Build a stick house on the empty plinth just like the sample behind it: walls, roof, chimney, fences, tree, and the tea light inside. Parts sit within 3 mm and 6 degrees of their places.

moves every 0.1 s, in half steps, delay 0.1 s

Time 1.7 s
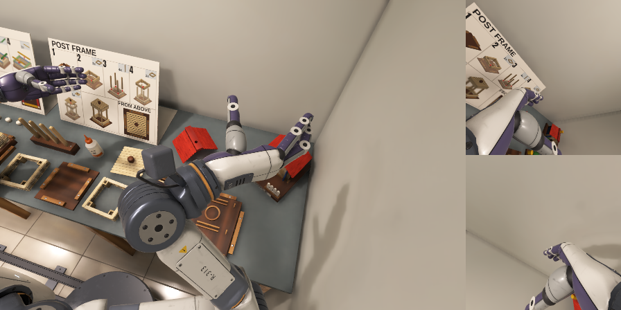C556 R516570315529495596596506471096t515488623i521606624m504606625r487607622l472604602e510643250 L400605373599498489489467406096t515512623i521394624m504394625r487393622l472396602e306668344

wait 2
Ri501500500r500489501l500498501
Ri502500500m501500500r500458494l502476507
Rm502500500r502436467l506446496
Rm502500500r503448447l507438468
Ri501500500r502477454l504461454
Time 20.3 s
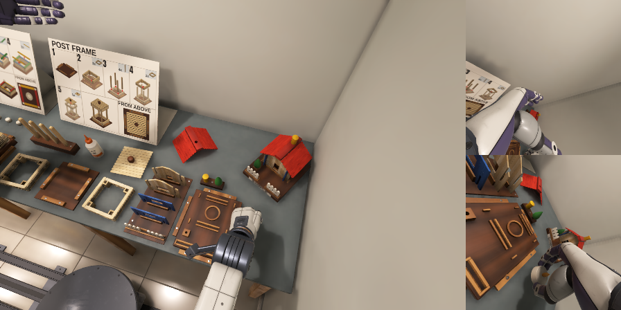C556 R514676303531595500500500600031t515523624i524568625m506568625r490541557l479540552e473613203 L410556368593498465466467412096t515512623i521394624m504394625r487393622l472396602e311619363

R403488563501490503500
R409496559502492501500
R421510552500492500500r500501499l500501499
R443524537500494500500
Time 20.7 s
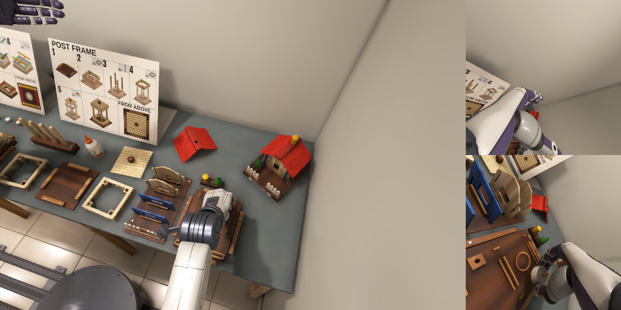C556 R495674314530595502494499600031t515523624i524568625m506568625r490542557l478541552e471620208 L410556368593498465466467412096t515512623i521394624m504394625r487393622l472396602e311619363

R469532523
R490530508
R497520501
hold
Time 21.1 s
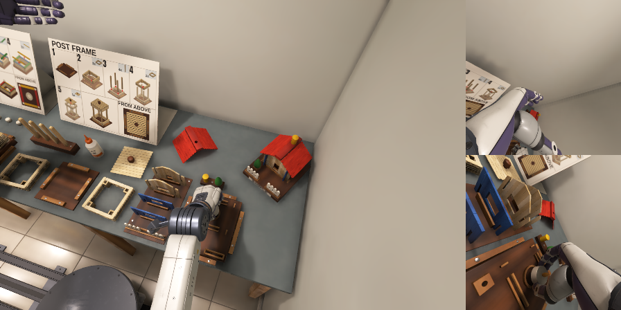C556 R490679319530595503492499600031t515523624i524568625m506568625r490542556l478542551e468626212 L410556368593498465466467412096t515512623i521394624m504394625r487393622l472396602e311619363

hold
hold
hold
R498502499498500504500
R498502499498500510500
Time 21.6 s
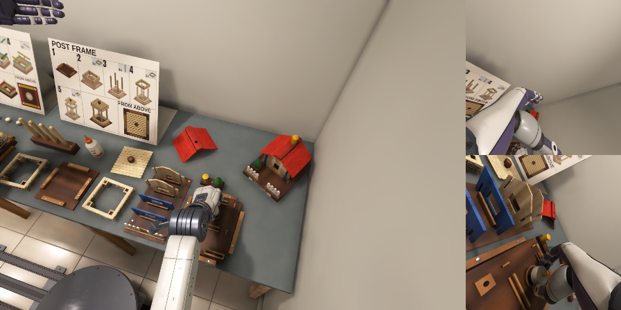C556 R490680318530595503492499600031t515523624i524568625m506568625r490542556l478542551e468626212 L410556368593498465466467412096t515512623i521394624m504394625r487393622l472396602e311619363

R497502497497500512500
R499502497497500512500
R501502498496500514500
R504504502497500516500
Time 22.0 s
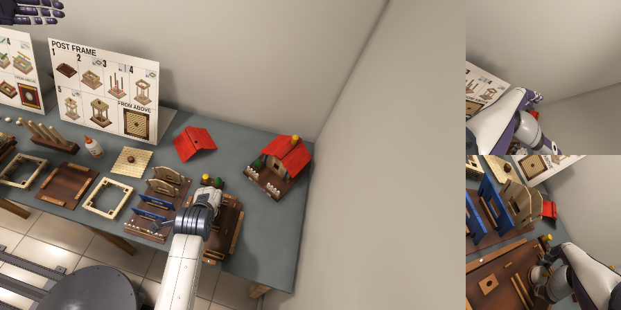C556 R489681318523597501492501600031t515523624i524568625m506568625r490542556l478542551e469625213 L410556368593498465466467412096t515512623i521394624m504394625r487393622l472396602e311619363

R504506500500500515500
R504506500500500513500
R506504501
R506502501499500502500
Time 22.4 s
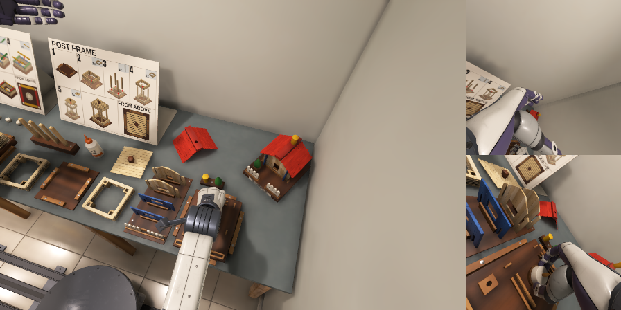C556 R489682318514599500492501600031t515523624i524568625m506568625r490542556l478542551e470625214 L410556368593498465466467412096t515512623i521394624m504394625r487393622l472396602e311619363

R500506500499500493500
R496506498500500485500
R492506498502500481500
R494506499502500481500
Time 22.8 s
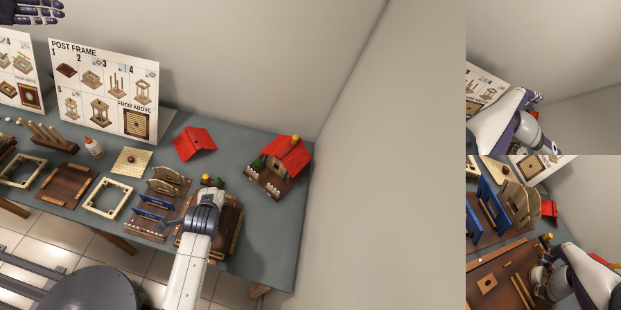C556 R489682318521598501492501600031t515523624i524568625m506568625r490542556l478542551e469625214 L410556368593498465466467412096t515512623i521394624m504394625r487393622l472396602e311619363

R494506499500500485500
R496506500500500487500
R496504498
hold
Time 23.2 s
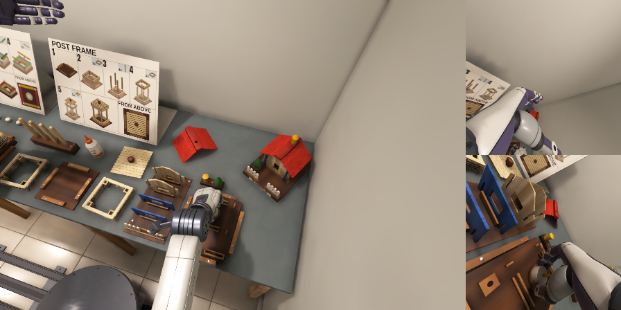C556 R489682318529596501492501600031t515523624i524568625m506569625r490542556l478542551e468627213 L410556368593498465466467412096t515512623i521394624m504394625r487393622l472396602e311619363

hold
Rt501511498i500495499m500495498
Rt500504500i500498500m500498500
Rt500499500i500501500m500501500
Rt500497500i500504500m500503500
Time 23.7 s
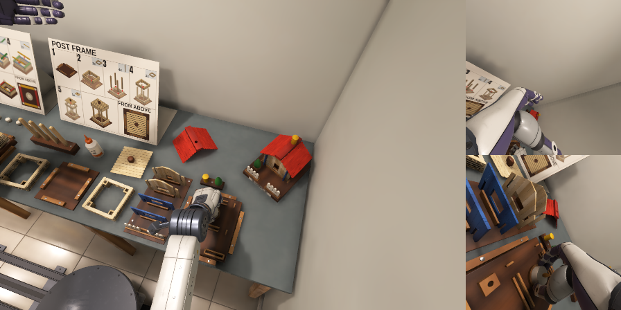C556 R489682318529596501492501600033t514521624i524569625m506569625r490542556l478542551e468627213 L410556368593498465466467412096t515512623i521394624m504394625r487393622l472396602e311619363

Rt500495500i500506500m500505500
Rt501493500i500510500m500509500r500500503l500499504
Rt501496500i500510500m500507500r500499504l500499503
Ri500506500m500504500r500498507l501498506
